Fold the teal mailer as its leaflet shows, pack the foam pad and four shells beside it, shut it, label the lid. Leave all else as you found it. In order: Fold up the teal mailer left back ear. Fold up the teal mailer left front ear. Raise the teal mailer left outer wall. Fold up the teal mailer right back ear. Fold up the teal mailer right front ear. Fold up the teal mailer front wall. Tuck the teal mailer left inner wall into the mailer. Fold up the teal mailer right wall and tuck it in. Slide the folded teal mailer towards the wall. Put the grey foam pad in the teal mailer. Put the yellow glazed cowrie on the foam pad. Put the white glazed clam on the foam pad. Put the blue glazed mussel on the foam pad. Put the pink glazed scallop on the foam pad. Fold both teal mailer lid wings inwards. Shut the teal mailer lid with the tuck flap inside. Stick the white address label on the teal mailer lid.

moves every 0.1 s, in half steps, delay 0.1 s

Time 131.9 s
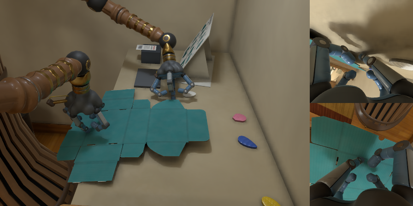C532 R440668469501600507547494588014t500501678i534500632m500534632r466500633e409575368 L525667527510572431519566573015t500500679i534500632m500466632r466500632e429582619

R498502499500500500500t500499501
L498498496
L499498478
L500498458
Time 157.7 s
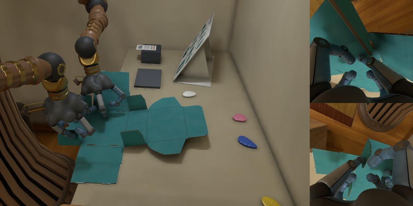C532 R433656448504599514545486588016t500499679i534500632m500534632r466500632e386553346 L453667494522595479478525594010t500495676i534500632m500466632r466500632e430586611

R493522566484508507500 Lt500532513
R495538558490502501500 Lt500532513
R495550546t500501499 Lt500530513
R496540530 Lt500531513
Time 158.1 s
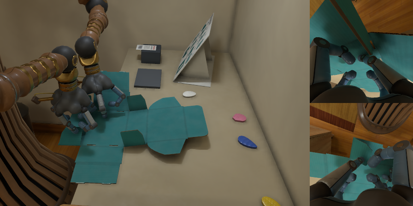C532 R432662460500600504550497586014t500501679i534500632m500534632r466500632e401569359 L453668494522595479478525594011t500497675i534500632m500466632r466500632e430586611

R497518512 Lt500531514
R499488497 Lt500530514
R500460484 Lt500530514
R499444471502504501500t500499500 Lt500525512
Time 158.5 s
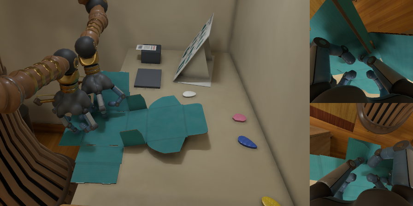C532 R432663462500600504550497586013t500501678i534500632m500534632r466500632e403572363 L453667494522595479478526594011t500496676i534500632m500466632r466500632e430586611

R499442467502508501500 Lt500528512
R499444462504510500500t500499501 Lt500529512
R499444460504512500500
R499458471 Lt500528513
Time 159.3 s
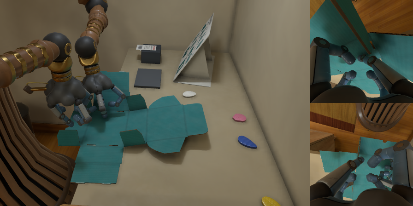C532 R432647451500600507558494581015t500500679i534500632m500534632r466500632e393560351 L453668494522595479478525594011t500496675i534500632m500466632r466500632e430586611

Lt500521511
Lt500524512
hold
R511500490500494500500 Lt500527512
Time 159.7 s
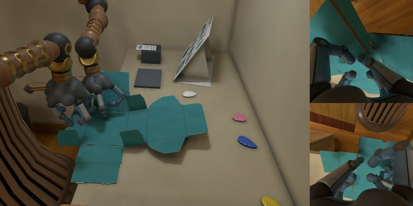C532 R432647451500600507558494581015t500500679i534500632m500534632r466500632e393560351 L453668494522595480478525594008t500494675i534500632m500466632r466500632e430586611

R541502464501482498500e508464484 Lt500527512
R566502442501472498500e510446476 Lt500529512
R574502435503470499500e516438477 Lt500530513
R579506443502472497500e527444486 Lt500528513
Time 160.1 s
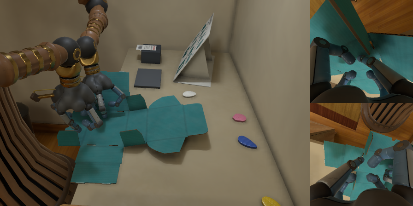C532 R442647442500600508545493589015t500500679i534500632m500534632r466500632e395553348 L453668494522595479478525594010t500495675i534500632m500466632r466500632e430586611

R587510457500474496500e540460499 Lt500525513
R592512471499476497500
R595514482501480498500 Lt500527512
R595514490501488498500
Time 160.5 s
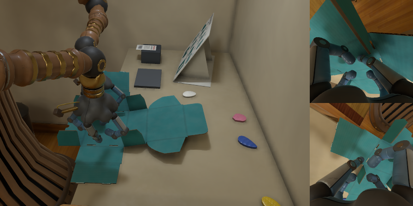C532 R461650433499600508527492596015t500500679i534500632m500534632r466500632e404544348 L453668494522595479478525594010t500495676i534500632m500466632r466500632e430586611

R595512501499498497500
R592508511497500493500 Lt500526512
R575502515492492486500 Lt500527513
R562498514489486479500e542496523
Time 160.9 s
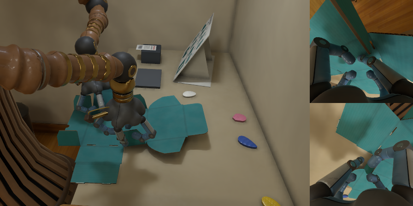C532 R482653434501600508522492597015t500500679i534500632m500534632r466500632e417545354 L453668494522595480478525594010t500495675i534500632m500466632r466500632e430586611

R557496514487482476500e537492520
R553506513488482477500e531502521 Lt500526512
R541524509493490484500e524514522 Lt500527512
R530542504497496493500
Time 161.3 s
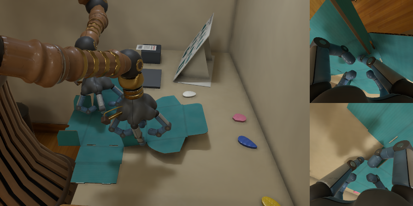C532 R495654436516599501509498600015t500500679i534500632m500534632r466500632e425544359 L453668494522595479478525594010t500495675i534500632m500466632r466500632e430586611

R520554502 Lt500526512
R501548503499500497500
R473520502500502493500 Lt500525512
R454494503501506494500 Lt500524512
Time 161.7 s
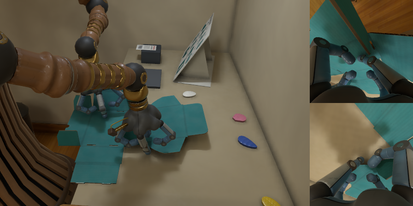C532 R498664436518598500508499600015t500500679i534500632m500534632r466500632e427550363 L453668494522595480478525594010t500495675i534500632m500466632r466500632e430587611

R448480501503516499500
R446476505506526509500 Lt500523512
R444484508516532519500
R444490511522534522500m502500501 Lt500523511
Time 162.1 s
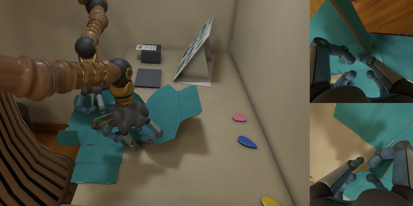C532 R487659437515599502523495597015t500500679i534500632m499534631r466500632e419552359 L453668494522595480478525594009t500494675i534500632m500466632r466500632e430587611

R443492513523528521500e456514483 Lt500526512
R442494512521520512500m502500501e449512481 Lt500527512
R440500510520510502500 Lt500526512
R439508512520498494500 Lt500526512
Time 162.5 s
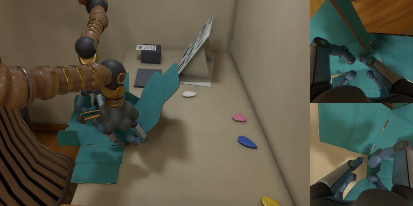C532 R475658440506599516542483589015t500500679i534500632m500535632r466500632e408555354 L453668494522595479478525594009t500495675i534500632m500466632r466500632e430586611

R442518512520480486500 Lt500524512
R454526507517474484500
R475528503510482492500
R492528502503490499500 Lt500527512
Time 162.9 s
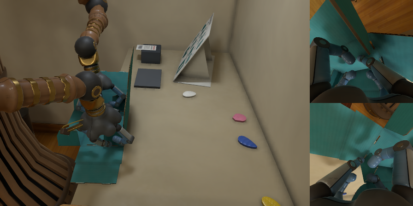C532 R464662442512595530529467590015t500500679i534500632m500534631r466500632e392557349 L453668494522595480478525594009t500494676i534500632m500466632r466500632e430586611

R499530502498494503500m500500502 Lt500528512
R498534499495496504500m500499503 Lt500529513
Rm500498503
R498528496m500498506 Lt500527513
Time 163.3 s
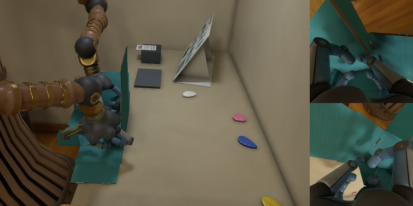C532 R464664443511594534525465590016t500500679i534500632m500536625r466500632e391557349 L453668494522595479478526594010t500495675i534500632m500466632r466500632e430586611

Rm500497507 Lt500528513
Rm500497509 Lt500530513
Rm500497510 L497512501t500529513
Rm500496510 L497490501t500531513
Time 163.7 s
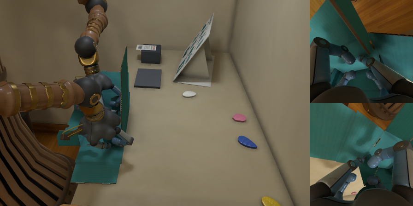C532 R464664443511593534525464590016t500500679i534500632m500536624r466500632e391558349 L453667494522595479478526594010t500495676i534500632m500466632r466500632e430586611

Rm500496511 L484474500502494501500
Rm499496511 L452472487495476497500t500525509
Rm499495512 L422474471491460495500t500512504
L411472465489454496500t500503501
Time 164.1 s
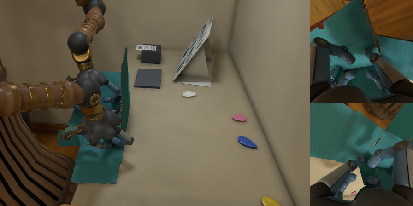C532 R464663443511593535525464590015t500500679i534500632m501535626r466500632e390557349 L446662492526595480467528590039t500524688i534500632m500466632r466500632e427589610

Rm499495512 L414478457487454494500t500481494
Rm499496512 L420494442483458490500t500476491
Rm499496513 L426506429479464488500t500481493
Rm499497513 L426510425478466487500t500490495
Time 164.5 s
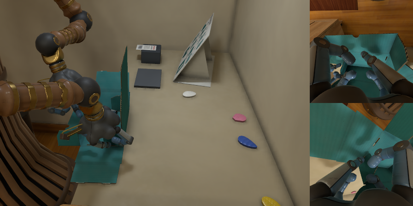C532 R464663443511593535525463590014t500500679i534500632m500533629r466500632e390557349 L429659481537590479443540571021t500506682i534500632m500466632r466500632e412604600

R499534495490500505500m499497513 L426512425478464487500
Rm499498513 L426512425478464487500
L438518437481472489500
L467536466490486494500
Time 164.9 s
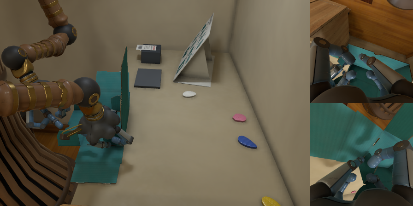C532 R464663443511593535525463590014t500500679i534500632m500533631r466500632e390557349 L414661464551583476431556547015t500500679i534500632m500466632r466500632e396615585

R499536497 L491550492e514496492
L501554503e533490499
L515546502
L546524502
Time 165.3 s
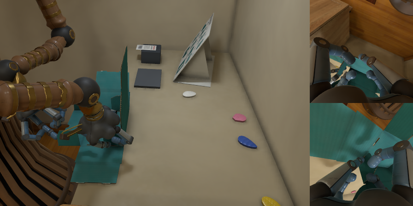C532 R464662443511593535525463589013t500500679i534500632m500533632r466500632e390557349 L411672462554581476431559543015t500501679i534500632m500466632r466500632e394616580

L556496501501506498500
Rm499499512 L537464501509520494500
L520442502515534490500
L520438502519542493500t500497499
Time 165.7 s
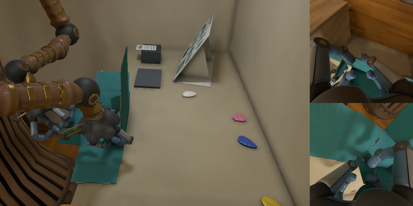C532 R464662443511593536525463589013t500500679i534500632m500533632r466500632e390557349 L420668461554580474438558552017t500503680i534500632m500466632r466500632e399614582

L531446502523546493500
L538454502525546489500t500494497
L543462503523546486500t500494496
L546470502522546483500t500494496
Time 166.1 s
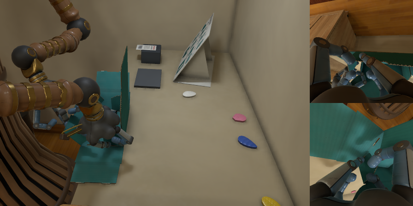C532 R464662443511593536525463589014t500500679i534500632m500533632r466500632e390557349 L426658462550581470465551579019t500504681i534500632m500466632r466500632e413608583

L541478501520540479500t500493496e554466507
Rm499500512 L532486501514530480500t500493496e534476506
R494532499487504513500 L522492502508520486500t500494497
R486524501488516532500 L513496501504510493500
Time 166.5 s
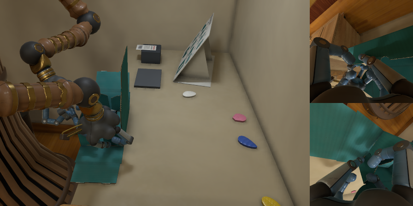C532 R464662443511593535525463589014t500500679i534500632m500534632r466500632e390557349 L433654462553578467494542590014t500499678i534500632m500466632r466500632e425600585

R479516504486528546500
R477510507485534547500
R473510510487540541500 Lt500499500
R471510513486546531500m498501510e520518517 L501500503t500501500
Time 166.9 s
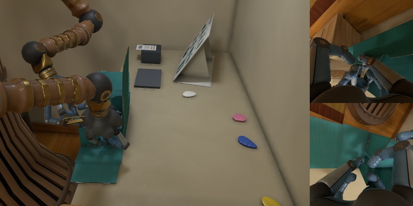C532 R460660443493594533552475582013t500500679i534500632m501532635r466500632e396558351 L435653462553578466497541591012t500497677i534500632m500466632r466500632e427598585

R474516512487542518500m498502507e503520511
R487530511490524497500 Lt500501500
R496536507492508486500m498502504 Lt500502501
R496532507 Lt500501501
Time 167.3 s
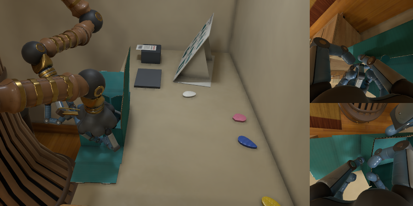C532 R457660445500595532571478567013t500500679i534500632m501533635r466500632e391561351 L434653462553578466497541591012t500498677i534500632m500466632r466500632e427598585

R495528509m497502507 Lt500501501
R496526507493498508500m498502507 Lt500502501
Ri500499503m499502506 Lt500503502
hold
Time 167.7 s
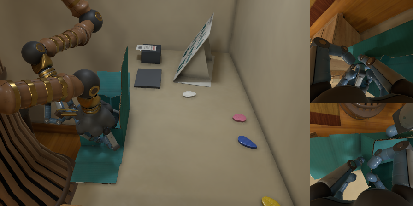C532 R457661446503595532570475566013t500500679i534501630m499533634r466500632e388562351 L435653462553578466497541591012t500498677i534500632m500466632r466500632e427598585

Ri501499503 Lt500504502
Ri502499504m499502506 Lt500503502
Rm499502505 Lt500503502
Ri502498504 L496490511t500503502
Ri502498504 L485472528t500501500
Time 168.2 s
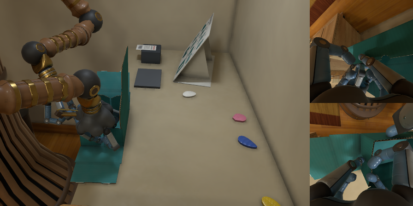C532 R457661446503595532570475567014t500500679i533501631m500534633r466500632e389562351 L435653462553578466497541591014t500500679i534500632m500466632r466500632e427598585

Rm499501505 L492450540499496497500t500501500
Ri502498505 L515430542498492496500t500499499
Ri503497505 L541424532495480492500
L566428514494466487500
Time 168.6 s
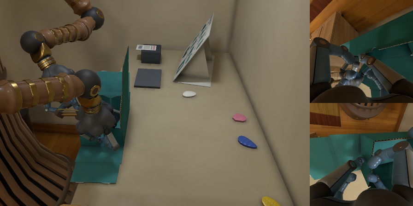C532 R457661446502595532571476567015t500500679i533501631m500534633r466500632e389562351 L435643469555577467495543590016t500501680i534500632m500466632r466500632e429596591

L582434503491458483500
Ri503497506m499500504 L586436501489456479500
L586436501489454479500e493514442
L586434501489454479500
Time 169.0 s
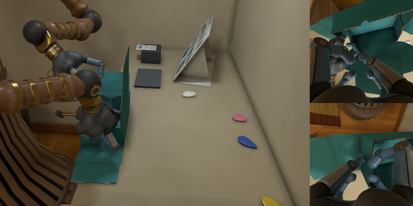C532 R457661446502595532570476567015t500500679i534501631m500535633r466500632e389562351 L452628471570568480476550583015t500501679i534500632m500466632r466500632e426599585

L589450500491464483500
Ri503497506 L592478502495482490500
Ri503497507 L596498504499496509500e527482502
Ri503496507m498499504 L598504508503500534500e534476497
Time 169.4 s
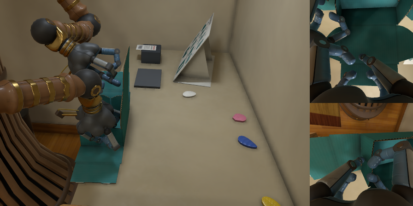C532 R457661446502595532570476567015t500500679i534501631m500535633r466500632e390562351 L472618472580560495461557572015t500501679i534500632m500466632r466500632e427600576

R495524501 L598512508502500548500e535472488
Ri504496507 L594530507501500549500e535472484
L585546507502502543500e533474485
L575558508500502535500e527476486
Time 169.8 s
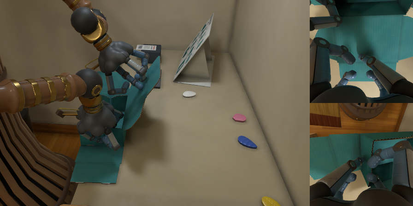C532 R457661447501595531571477567014t500500679i534500632m500534632r466500632e390562351 L492622473558581498445541573014t500500678i534500632m500466632r466500632e434594573

L560558508500500528500
L543548507499500518500
Rm497501505 L506510501
L458452496498502492500
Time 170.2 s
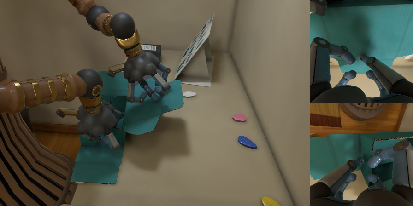C532 R457661447501595531571477567013t500500679i534500632m500533631r466500632e390562351 L505634474539592498438528573014t500500678i534500632m500466632r466500632e439590570

L420422496497502482500
Rm497502506 L401428501496500479500e477520514
L400452519496502488500e467526527
L409480546491508504500e448538551
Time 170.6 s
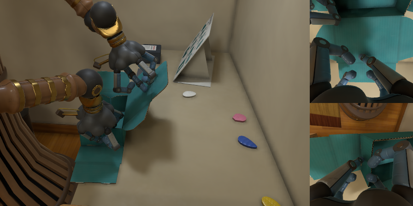C532 R457661447501595531571477567014t500500679i534500632m500533631r466500632e390562351 L491622474548587495442536573015t500500679i534500632m500466632r466500632e435593573

L420498564488510516500
Rm498502506 L433504565488510521500
L440506560488510521500
L444508557490508520500
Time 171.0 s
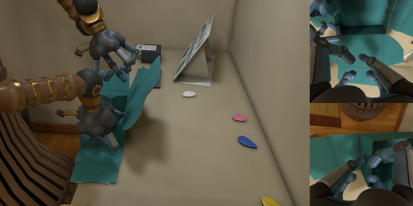C532 R457661447501595531571477567014t500500679i534500632m500533631r466500632e390562351 L473619485541590484445539574015t500500679i534500632m500466632r466500632e421602586

Ri504496507 L450508563492506521500e454508561
Rm498502507 L455508571495504520500e486480589
L461512584498502522500e495468602
L470516604503496525500e477476589
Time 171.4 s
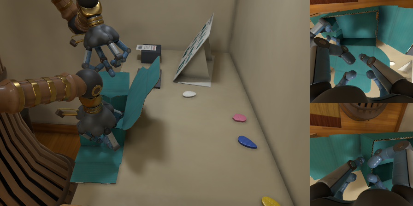C532 R457661447501595531571477567014t500500679i534500632m500534632r466500632e390562351 L462621498528593476443537574015t500500679i534500632m500466632r466500632e410604601

Rm497502506 L477516619507492527500e458486573
L478516625508492528500
L482516615508492526500e464478567
L486512592508494521500e493458573
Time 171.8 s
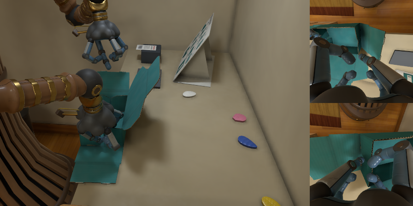C532 R457661447501595532571477567014t500500679i534500632m501534632r466500632e390562351 L455624522513597479435524572015t500500679i534500632m500466632r466500632e401601619

Rm496501506 L491508562507496516500e514450567
Ri503496508 L496504530e515468537
hold
hold
